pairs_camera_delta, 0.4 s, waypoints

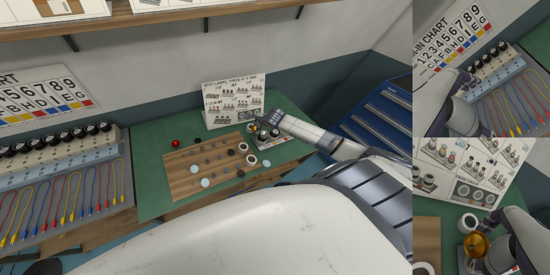R 287 -53 786, 0 58 82, 22 -80 56, 45, tips 15 15 124, 23 76 125, 6 75 125, -10 42 56, -22 42 51. L -571 126 334, 0 57 82, 37 76 -53, 96, tips 15 12 123, 21 -106 124, 4 -106 125, -13 -107 122, -28 -104 102. Base. Head -22 55. Camera 746, 0 -57 -82

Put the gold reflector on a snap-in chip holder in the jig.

R: position x=+119 y=-20 z=+14 rotation rx=+0.0 ry=+2.7 rz=+3.9 grip=-15 thumb thumb_x=+1 thumb_y=+11 thumb_z=-2 index index_x=-1 index_y=-6 index_z=-1 middle middle_x=+0 middle_y=-5 middle_z=-1 ring ring_x=+0 ring_y=+0 ring_z=+1 little little_x=+0 little_y=+0 little_z=+0 | L: position x=+0 y=+0 z=+0 rotation rx=-0.1 ry=+0.0 rz=+0.0 | base forward=+0 left=+0 turn_left=+0.0 | head pan=+0.1 tilt=+0.0
